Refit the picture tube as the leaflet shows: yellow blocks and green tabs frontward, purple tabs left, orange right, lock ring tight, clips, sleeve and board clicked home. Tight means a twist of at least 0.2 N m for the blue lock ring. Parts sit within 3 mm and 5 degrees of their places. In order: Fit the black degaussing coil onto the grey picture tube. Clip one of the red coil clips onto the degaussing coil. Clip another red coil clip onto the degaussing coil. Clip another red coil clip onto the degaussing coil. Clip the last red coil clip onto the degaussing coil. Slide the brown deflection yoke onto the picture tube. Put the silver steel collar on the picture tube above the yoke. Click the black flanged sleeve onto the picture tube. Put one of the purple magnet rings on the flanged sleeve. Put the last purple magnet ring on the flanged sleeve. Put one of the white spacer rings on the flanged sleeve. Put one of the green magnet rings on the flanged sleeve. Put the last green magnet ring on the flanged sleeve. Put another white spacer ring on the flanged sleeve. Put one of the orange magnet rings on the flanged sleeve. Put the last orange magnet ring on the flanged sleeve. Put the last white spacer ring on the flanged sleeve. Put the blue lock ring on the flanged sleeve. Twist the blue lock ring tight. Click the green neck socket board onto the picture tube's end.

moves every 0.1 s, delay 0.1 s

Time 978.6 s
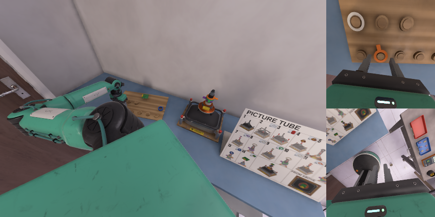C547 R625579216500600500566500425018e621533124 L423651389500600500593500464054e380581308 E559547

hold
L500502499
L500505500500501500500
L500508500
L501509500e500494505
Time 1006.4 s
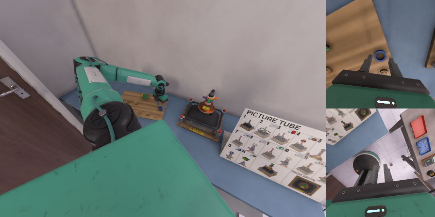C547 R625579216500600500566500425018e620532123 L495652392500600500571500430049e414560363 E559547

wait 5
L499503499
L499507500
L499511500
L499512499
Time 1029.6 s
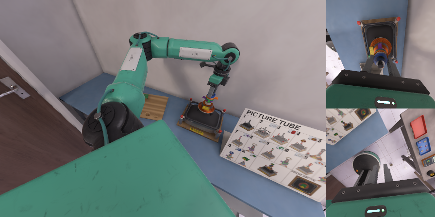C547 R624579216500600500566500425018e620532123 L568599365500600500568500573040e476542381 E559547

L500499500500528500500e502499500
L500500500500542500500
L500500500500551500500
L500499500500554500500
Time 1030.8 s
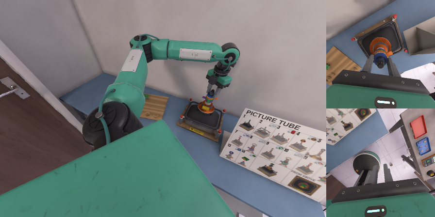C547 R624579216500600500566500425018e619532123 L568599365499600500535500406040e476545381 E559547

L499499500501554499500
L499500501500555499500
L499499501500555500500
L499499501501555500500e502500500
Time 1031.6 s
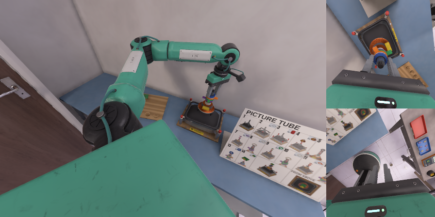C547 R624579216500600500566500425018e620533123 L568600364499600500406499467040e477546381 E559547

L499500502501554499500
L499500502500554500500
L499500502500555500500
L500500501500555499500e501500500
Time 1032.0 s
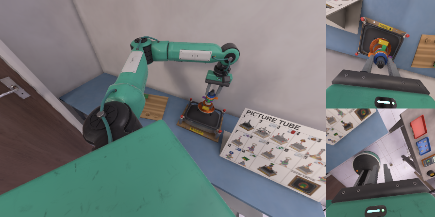C547 R624579216500600500566500425018e620533123 L568599365499600500410499543040e477547381 E559547

L500500501500554499500
L500500501500546499500
L500500501500536499510
L500500501500521499508
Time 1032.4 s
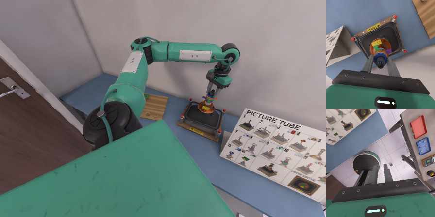C547 R625579216500600500566500425018e620533123 L568599365499600500460499592040e477547381 E559547

hold
hold
hold
hold
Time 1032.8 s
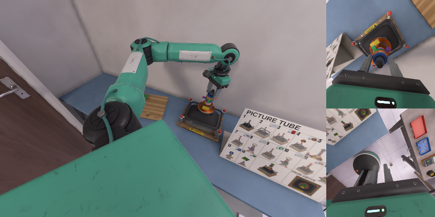C547 R624579216500600500566500425018e620532123 L568600365500600500472500596050e476548381 E559547

hold
hold
hold
hold
L499499499500487500500
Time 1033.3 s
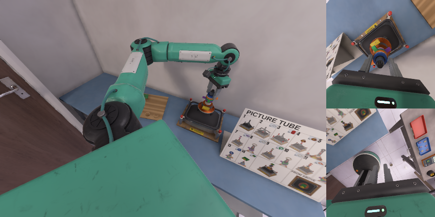C547 R624579216500600500566500425018e620532123 L568600365500600500471500596048e476548381 E559547

L499499499500472500500
L499499499500459500500e501497500
L499499500500450500500
L499499500500446500500
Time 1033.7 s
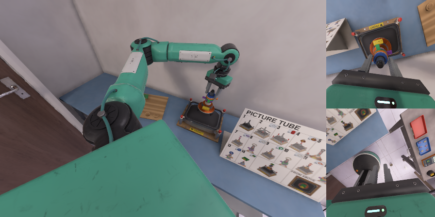C547 R624579216500600500566500425018e620533123 L568600365500600500434500575048e476548381 E559547

L499499500500445500500e503497499
L499499499500446500500
L499498499500446500500
L499499499500445500500
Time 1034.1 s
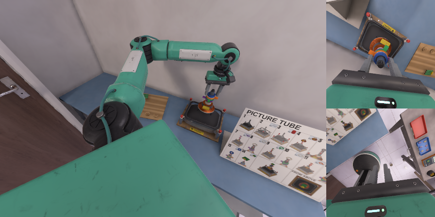C547 R624578216500600500566500425018e619532123 L568599365499600500400499505048e476546381 E559547

L499499500500445500500
L499499500500446500500e501497500
L499499500500445500500
L499499499500445500500
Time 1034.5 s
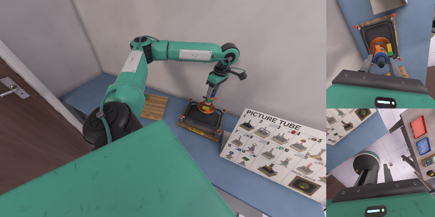C547 R624579216500600500566500425018e620533123 L568600365499600500427499432048e476546381 E559547

L499500499500446500500e503496499
L499499499501445500500
L500498499501445500500
L499499499500445500500
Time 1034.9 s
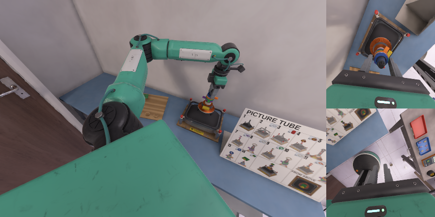C547 R624579216500600500566500425018e620532123 L568599365499600500497500400048e476544381 E559547

L499499500500445499500
L499499500500445499500e500498500
L499499499500446500500
L499499499500446500500
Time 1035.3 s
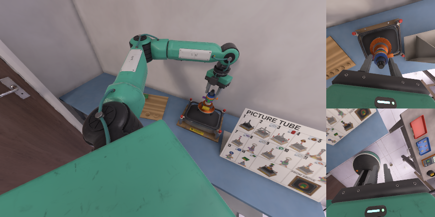C547 R624579216500600500566500425018e620533123 L568600365500600500569500428048e476545381 E559547

L499500499500446500500e504497499
L499499500500445500500
L499498499500445500500
L499499499500445500500
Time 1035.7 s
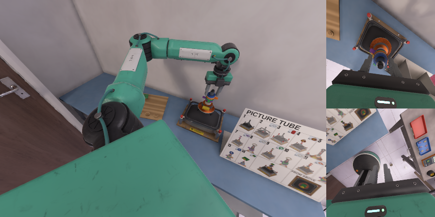C547 R624579216500600500566500425018e620532123 L568599365500600501600500499048e476543381 E559547

L499500499500447500500e504495499
L499499500500454500500
L500498500500465500500
L499499499500480500500
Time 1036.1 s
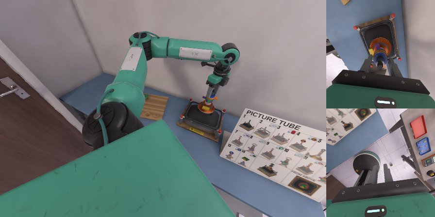C547 R624579216500600500566500425018e620532123 L568599365500600501577500564048e476542381 E559547

hold
hold
L499499500500500500460
L499499500500500500460
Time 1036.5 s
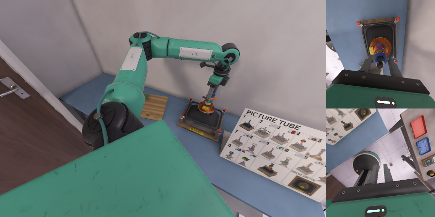C547 R624579216500600500566500425018e620532123 L568599365500600501569500573048e476542380 E559547

L499500500500500500460
L500500500500500500490
L500500500500500500490
L500500500500500500490
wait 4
L500500500500514499500
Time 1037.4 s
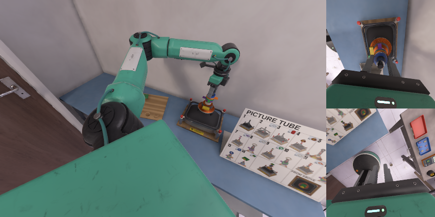C547 R625579216500600500566500425018e620532123 L568599365499600500568500573040e477542381 E559547

L500500500500528499500
L500500500500542500500
L500500500500550500500e503501500
L500500500500555500500
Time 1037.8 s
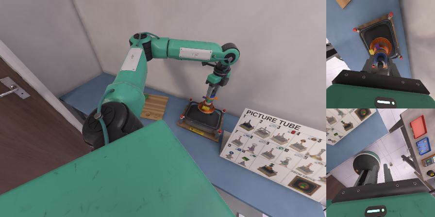C547 R625579216500600500566500425018e620532123 L568599365499600500589501545040e477543381 E559547

L500500500500555500500
L499500500500556500500
L499500500500555500500e502501500
L499500500500555500500
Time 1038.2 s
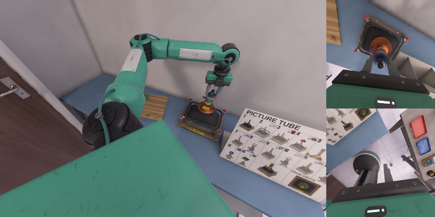C547 R624579216500600500566500425018e620532123 L568600365499600500595501467040e477544381 E559547

L499500500500555500500
L499500500500555500500e502501500
L499500500500555500500
L499500500500555500500
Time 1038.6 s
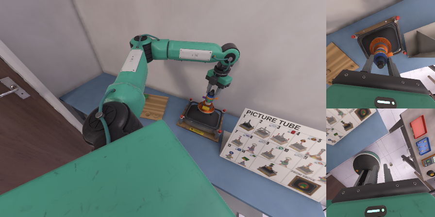C547 R624579216500600500566500425018e620533123 L568600365500600500543500410040e476545381 E559547

L499500500500554500500
L498500501500555500500e501501500
L498500501500555500500
L499500501500555500500
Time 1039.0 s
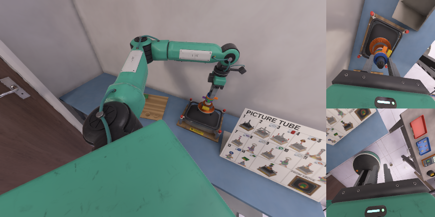C547 R624579216500600500566500425018e620533123 L568600365500600500456500410040e476546381 E559547

L499500501500555500500
L499500501500555500500e502501500
L499500501500554500500
L499500501500555500500
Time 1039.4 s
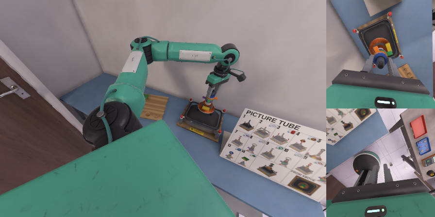C547 R624579216500600500566500425018e620533123 L568600364500600500409500459040e477547381 E559547

L499500502500554500500e502501500
L499500502500546500500
L499500502501536500500
L499499502501521500500
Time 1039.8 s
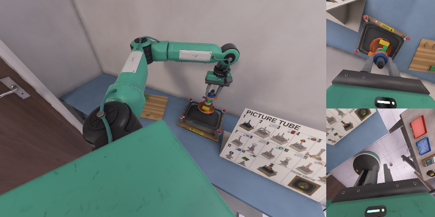C547 R625579216500600500566500425018e620533123 L568600365499600500407500537040e477547382 E559547

hold
hold
hold
L500499501501509500500
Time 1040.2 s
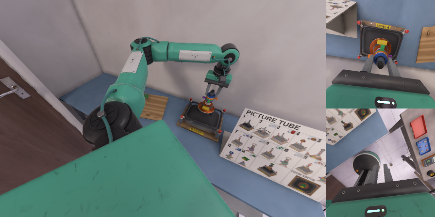C547 R624579216500600500566500425018e620533123 L568600365499600500412499548040e476547381 E559547

L500499501501516500500
L500499501500513500500
hold
hold
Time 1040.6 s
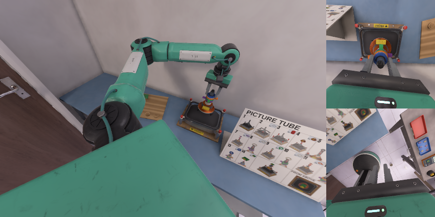C547 R624579216500600500566500425018e620533123 L568600365499600500420499560041e477548381 E559547

L499499501501501499510
L499499501501501499507
hold
hold
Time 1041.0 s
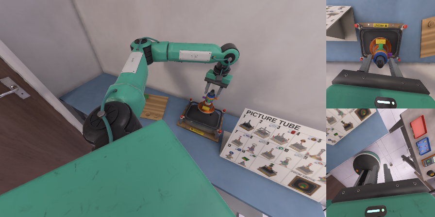C547 R624579216500600500566500425018e620533123 L568600365500600500420499561049e476548381 E559547

hold
hold
L499493499
L499485499
L499470499e504486498
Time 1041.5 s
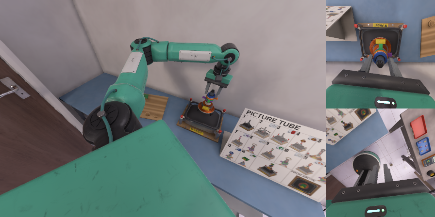C547 R624579216500600500566500425018e620533123 L568599365500600500421499561047e476547381 E559547

L497459500500499500500
L491458503500495500500
L483466508500491500518
L475482514500486500500
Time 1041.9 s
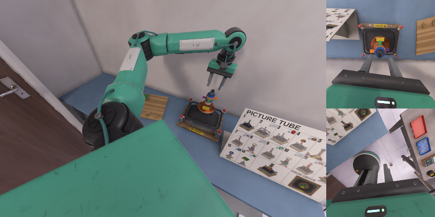C547 R624579216500600500566500425018e619532123 L566585365500600500419500559047e475542381 E559547

L469498517500483500500
L466511519500481500500
L465517520500480500500
L466521519500480500500
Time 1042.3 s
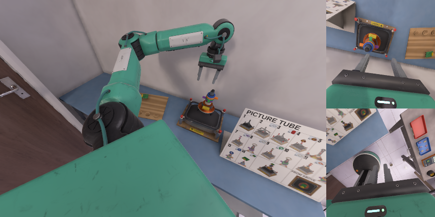C547 R624579216500600500566500425018e620532123 L555582372500600500408500538065e464544380 E559547

L466521519500481500500
L466521519500481501500
L466521519500481500500
L467521518500481500500
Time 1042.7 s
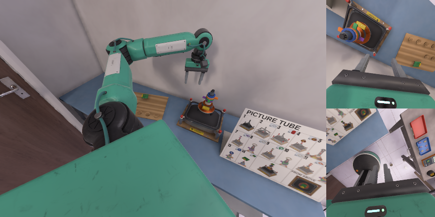C547 R624579216500600500566500425018e620532123 L541591381500600500401500510065e449549378 E559547

L466521519500480500500
L466521519500480500500
L466521519500481500500
L466521518500481500500
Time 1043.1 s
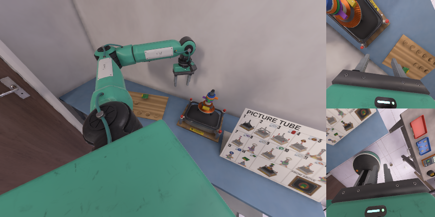C547 R625579216500600500566500425018e620532123 L527600389500600500402500482065e435554374 E559547

L466521519500480500500
L466521519500480500500
L467520518500481500500
L467521518500481500500
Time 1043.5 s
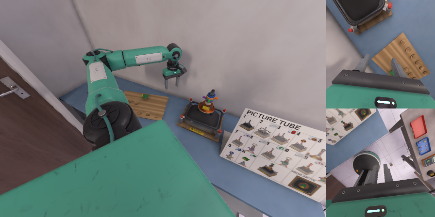C547 R625579216500600500566500425018e620532123 L511611398500600500412500452065e422557368 E559547

L466521519500480500500
Re501500502 L466521519500480500500e483506488
L466520519501480500500
L467520519501481500500
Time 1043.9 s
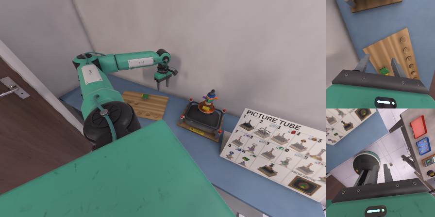C547 R625579216500600500566500425018e620533123 L498619405500600499427499431065e415559364 E559547

L466521518500481500500
L466520518500481500500
L466520518500480500500
L466521519500480500500
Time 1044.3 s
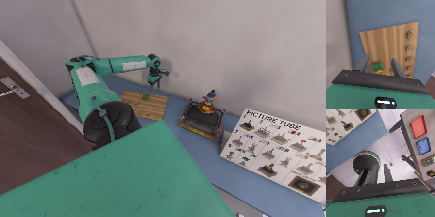C547 R625579216500600500566500425018e620533123 L485628413500600499449500414065e410560359 E559547

L467521519500480500500
L467521519501481500500e496503496
L467520518501482500500e497504497
L471521516501483500500
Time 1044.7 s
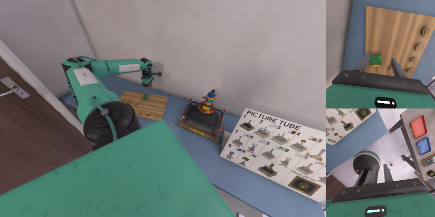C547 R625579216500600500566500425018e620533123 L471638421500600499476499403065e407560357 E559547

L477521512500486500500
L486519506500492500500
L494514502
L499507500
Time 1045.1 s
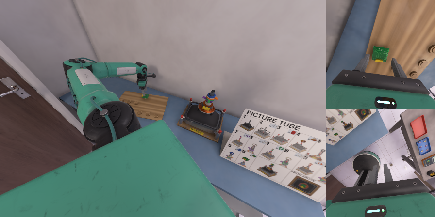C547 R625579216500600500566500425018e620533123 L461648427501600499496499400065e408560357 E559547

hold
hold
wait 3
L500499498
L501499498
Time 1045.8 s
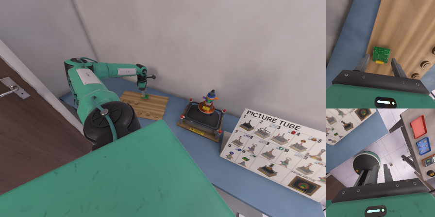C547 R625579216500600500566500425018e620533123 L461649427501600500495500400065e408560358 E559547

hold
L500498499
hold
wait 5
L499504498
